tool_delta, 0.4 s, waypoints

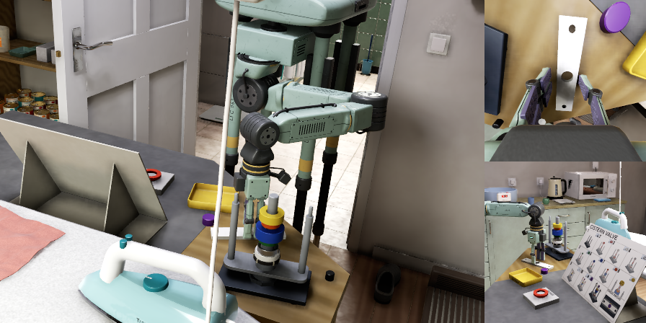R 78 727 1177, 0 100 0, -20 0 98, 49. Camera 760, 3 43 90, 100 -8 0

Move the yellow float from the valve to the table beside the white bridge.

R491459429500500449516
